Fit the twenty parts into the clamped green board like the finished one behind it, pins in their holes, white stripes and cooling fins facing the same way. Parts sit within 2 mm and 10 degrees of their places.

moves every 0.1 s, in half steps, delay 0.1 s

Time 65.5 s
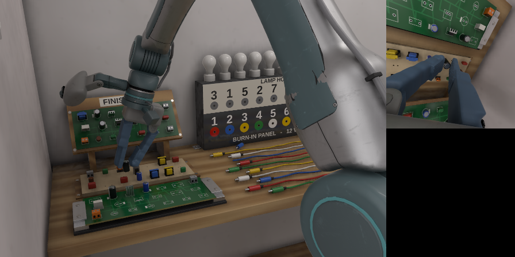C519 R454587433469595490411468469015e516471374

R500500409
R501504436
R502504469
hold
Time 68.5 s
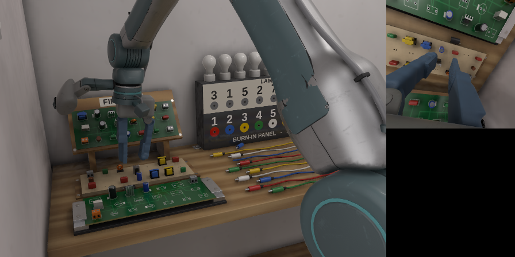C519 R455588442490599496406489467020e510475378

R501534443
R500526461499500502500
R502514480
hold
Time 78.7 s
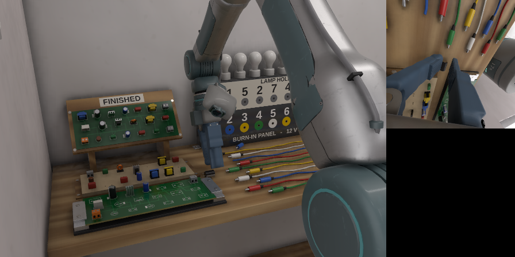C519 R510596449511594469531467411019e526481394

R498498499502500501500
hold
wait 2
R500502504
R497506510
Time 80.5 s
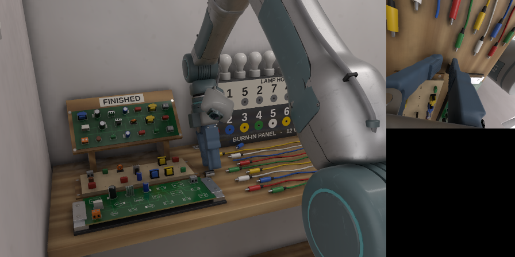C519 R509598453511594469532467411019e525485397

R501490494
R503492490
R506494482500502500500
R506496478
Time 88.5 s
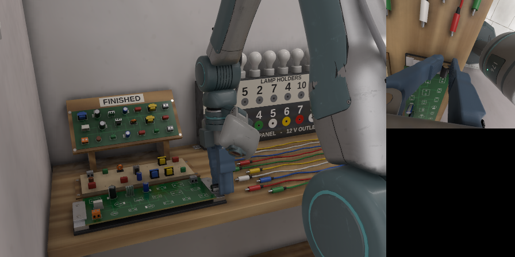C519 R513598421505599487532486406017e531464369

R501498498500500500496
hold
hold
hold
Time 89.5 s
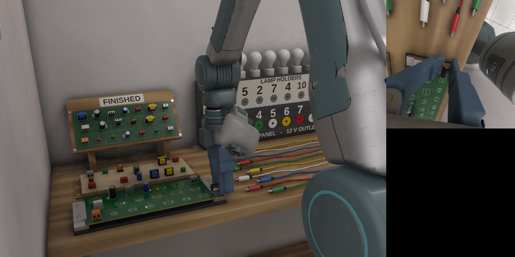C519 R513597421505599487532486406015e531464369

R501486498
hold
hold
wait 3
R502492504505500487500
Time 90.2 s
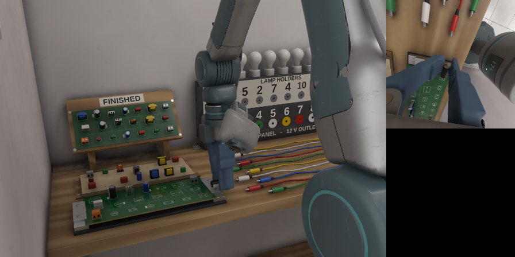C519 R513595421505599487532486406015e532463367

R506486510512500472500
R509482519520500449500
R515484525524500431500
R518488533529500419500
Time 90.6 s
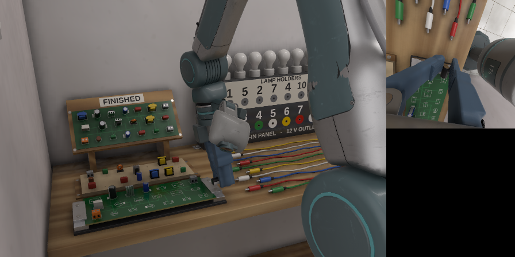C519 R514593423523597493530487405015e528463366

R517490535529500419500
R512494528524500435500
R508496518516500454500
R507498509508500475500
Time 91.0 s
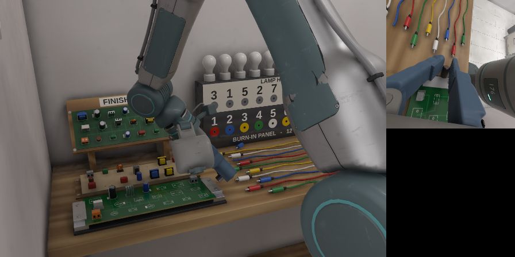C519 R517592430568573509523490403015e511473374

hold
hold
hold
hold
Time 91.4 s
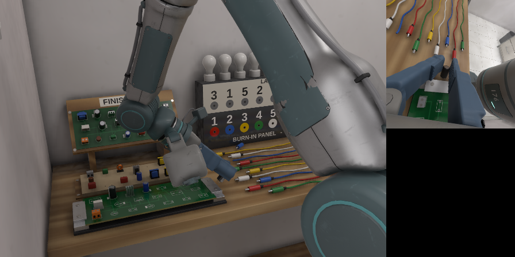C519 R517592431575565511522491403015e506476377

hold
R504500498
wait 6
R500502500
R498508499
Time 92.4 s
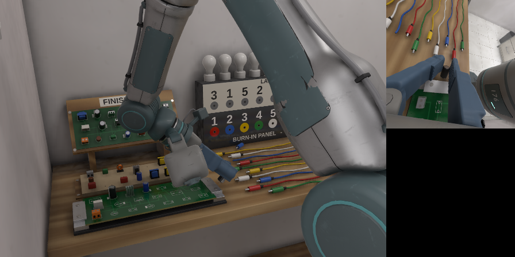C519 R518592431575565511522491403015e506476377

R498510499
R498506496
R498500496
R496498495499500502500
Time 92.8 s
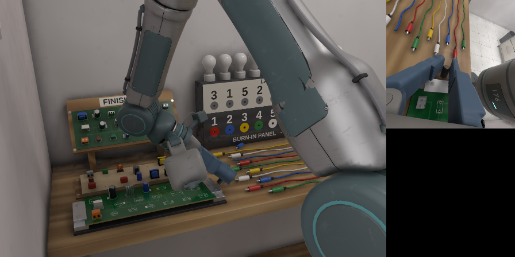C519 R517594431575565511522491403015e505477378

R497498498498500508500
R497498498497498512500
R498498499495500516500
R498498499495500516500
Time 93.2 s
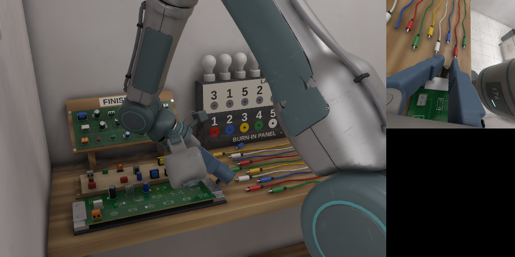C519 R517594431572568511523491403015e507476377

R498498499495500516497
R499498497495500516500
R499498497494500515500
R498498496494500515500
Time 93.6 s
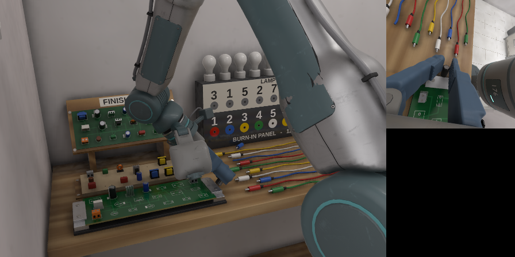C519 R516594431565576508524490403015e511473375

R498498496495500516500
R498498496494500518500
R498498499494500518500
R498498499494500518500
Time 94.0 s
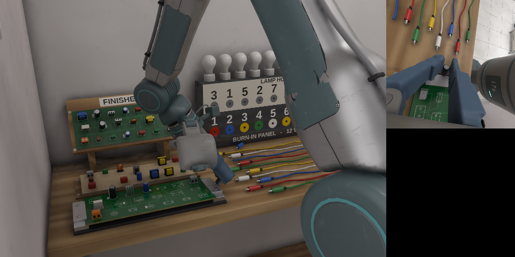C519 R516594430556583505525489404015e515470374

R497496498494500518500
R498496496494500518500
R498498496494500518500
R498498499495500516500
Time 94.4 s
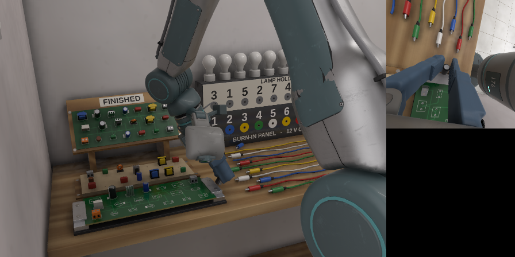C519 R515594430546589501527488404015e519468372

R498496499495500513500
R498496496495500513500
R498498496495500513500
R498498496496500514500
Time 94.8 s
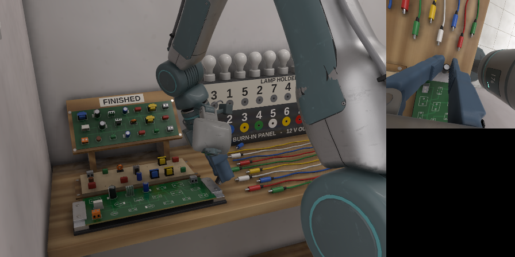C519 R515594430537593498528487405015e522467372

hold
hold
hold
hold
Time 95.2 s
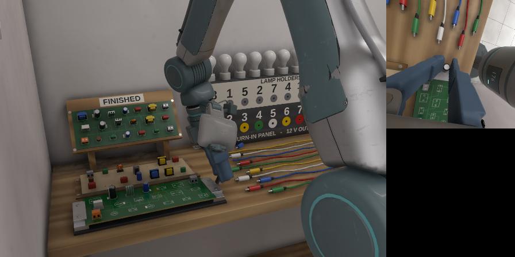C519 R514594430531595496529487405015e524466371

hold
R499498497498500503500
R499500497498500508500
R498502499497500510500
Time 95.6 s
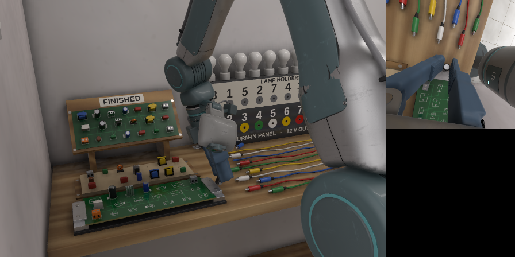C519 R514594430529595496529487405015e524466371

R499502497498500508500
R498502499498500508500
R498504496498500508500
R497506498497500510500
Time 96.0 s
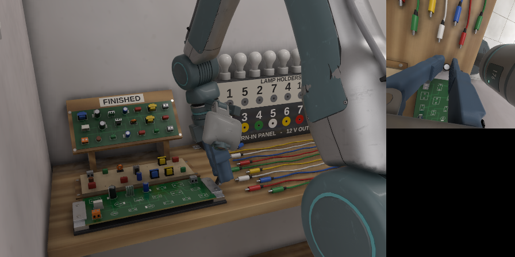C519 R514595430524597494530487405015e526466371

R495506497497500510500
R495506497497500510500
R496506495496500511500
R496504495495500513500
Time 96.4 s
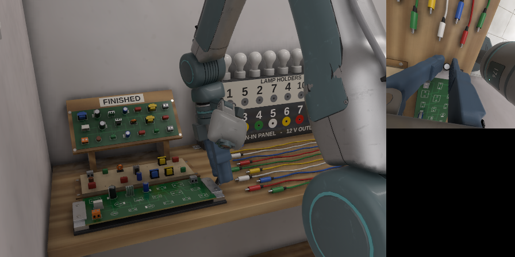C519 R513595430517598492531487406015e528466372

R495504497494500515500
R495504497495500513500
R493504496496502514500
R493502496
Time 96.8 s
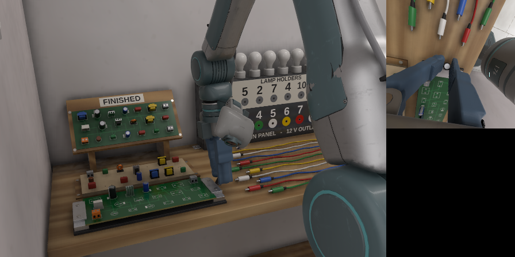C519 R513596429508599488532486406015e530466373

hold
R493500496
R494500494
R494500494
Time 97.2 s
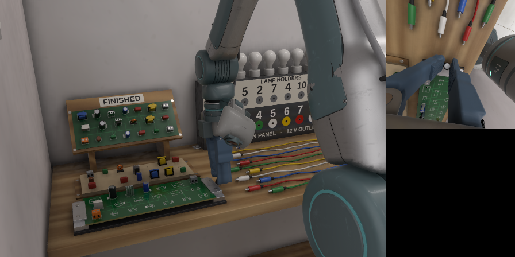C519 R512596429505599488532487406015e531466373

R494500494
hold
R495500497
R495500497
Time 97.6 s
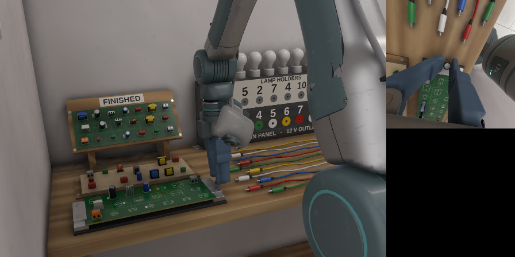C519 R512596429505599488532487406015e531466372

R493500496
R494500494
R494500494
R494500494
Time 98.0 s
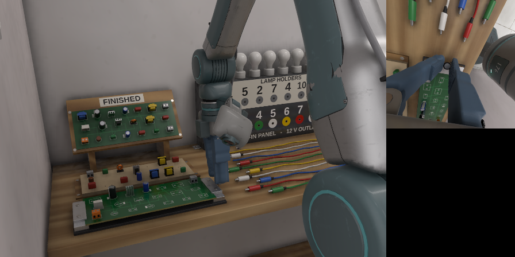C519 R511595429505599488532487406015e530466372

R494500494
hold
R496500495
hold
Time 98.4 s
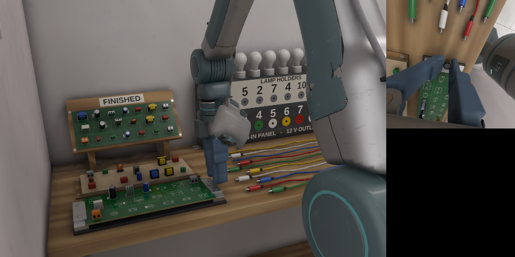C519 R510595428505599488532487406015e530465372

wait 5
R501498498
R503494499
R503488499
R503482499
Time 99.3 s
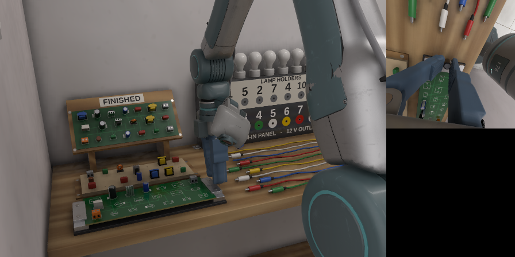C519 R510595428505599488532487406015e530465372

R509480501
R517484503500500500494
R515490502
R509496501
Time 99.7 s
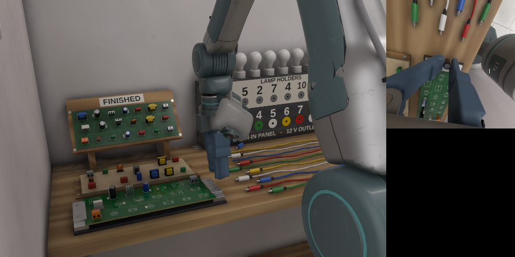C519 R512592429505599488532487406015e531464370

hold
hold
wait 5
R498496499
hold
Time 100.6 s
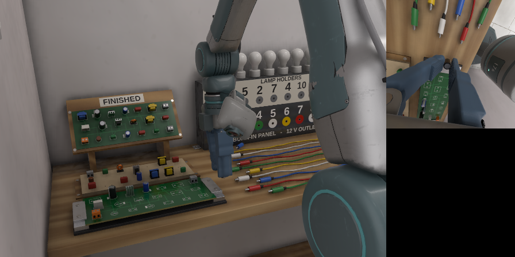C519 R513592429505599487532487406015e532464370

hold
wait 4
R486498492502490501500
R469498486503478499500
R438498475503456499500
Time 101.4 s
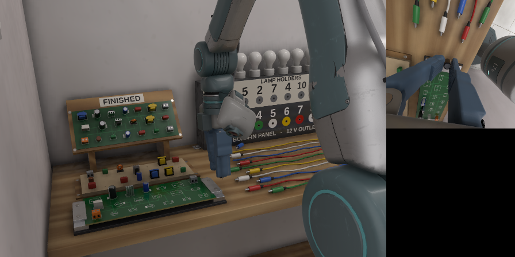C519 R511592429505599488536487407015e531464370

R412496469503438499500
R386496461504422500500
R375498457505416503500
R371498455504412505500
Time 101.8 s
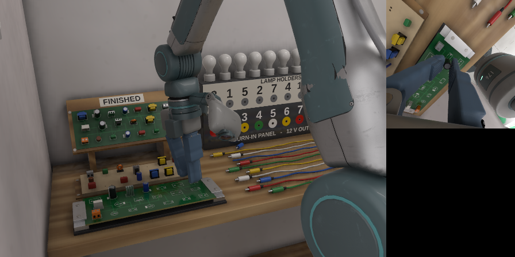C519 R492591423510599494572489432015e524464366

R373498456504412505500
R380500460502416504500
R392506462502426504500
R421508472502444504500
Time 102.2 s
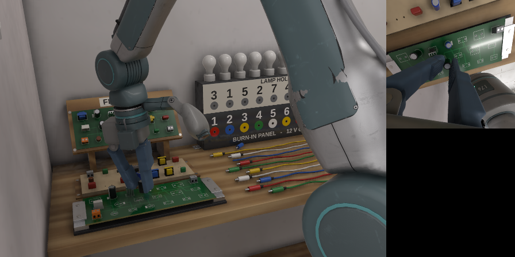C519 R468592415510599502598491484015e513466362

R450510482500464504500
R477504491500484504500
hold
hold
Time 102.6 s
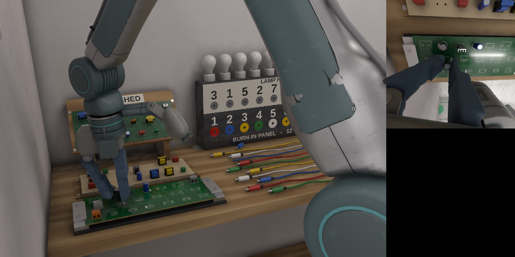C519 R458594412507600504600493506015e508467361

R502498501500500500500
hold
hold
hold
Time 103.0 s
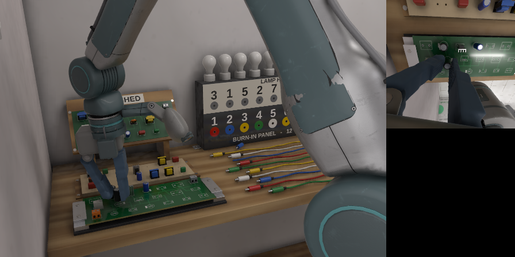C519 R458594412507600505600493506015e508467361

hold
hold
hold
hold
R504498500
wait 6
R500498500
R500500500
R501504498
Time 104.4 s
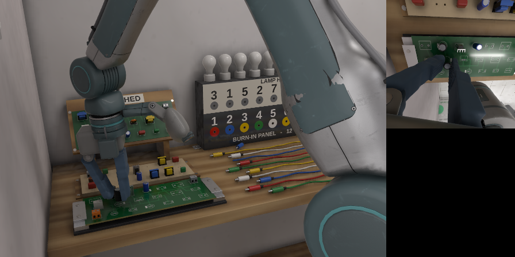C519 R458594412507600505600493506015e508467361

R501506498
hold
hold
hold
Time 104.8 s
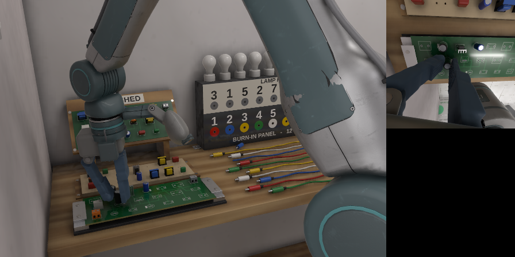C519 R458595412507600504600493506015e507468362

R503500499
hold
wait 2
R501500498
hold
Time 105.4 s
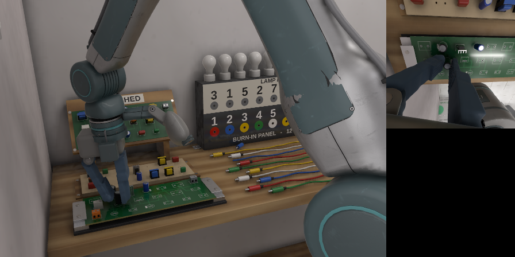C519 R458595412507600505600493506015e507468362

hold
hold
R503498499500500500510
R503498499500500500503
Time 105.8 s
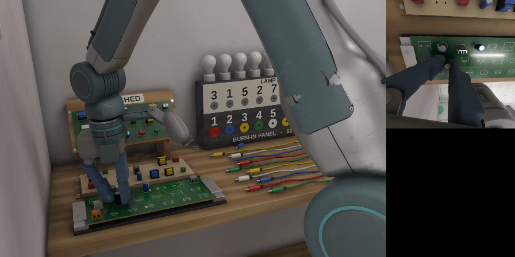C519 R458596412507600505600493506015e507468362

hold
R498500499
hold
hold
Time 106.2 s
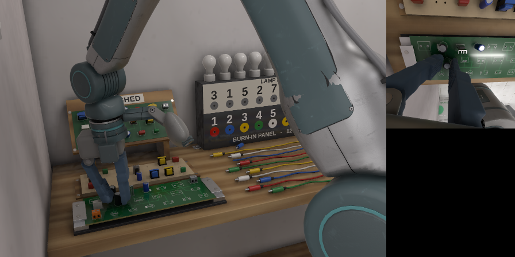C519 R458596412507600504600493506018e507468362

hold
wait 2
R503492499
R504486500
R503476499
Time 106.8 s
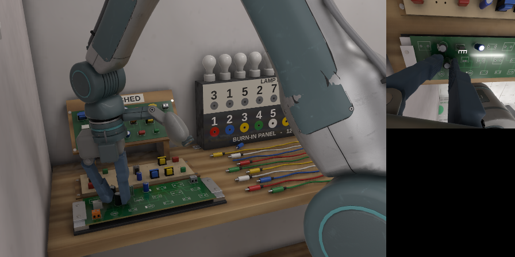C519 R458595412507600504600493506018e507468362

R502474501
R493474508500496500500
R485480517499494497505
R471486534499488497500
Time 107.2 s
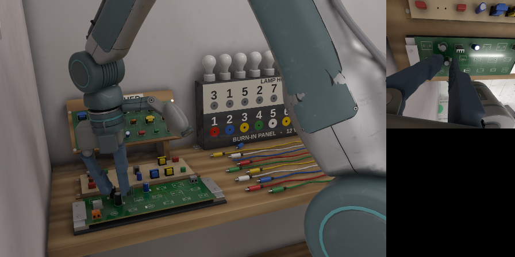C519 R458591413507600505599493508018e509467361

R458494547498484496500
R450498559498480496500
R446502561498478496500
R447508559499478497500
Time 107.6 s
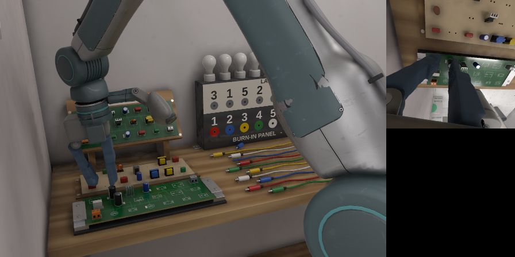C519 R449590423510599504598490519023e503472366

R452516555499480497500
R461522542499484497500
R474520529501490498500
R488510512
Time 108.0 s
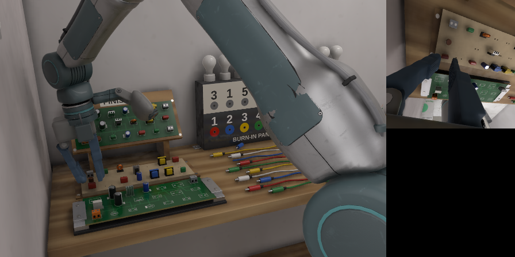C519 R440594433512599503594488532023e494482374

R498502503
hold
hold
hold
hold
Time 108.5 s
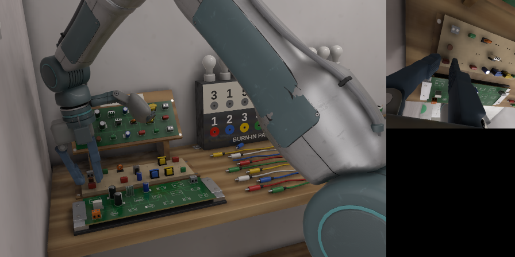C519 R439595434512599504594487532023e493484376

hold
R501506498
R501514498
R503518499
R503514499
R503508499
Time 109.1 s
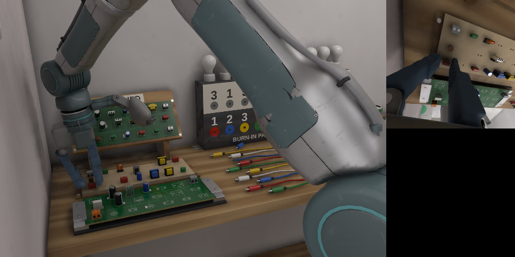C519 R439597434512599504594487532023e492484376

hold
hold
R501498498500500500488
hold
hold
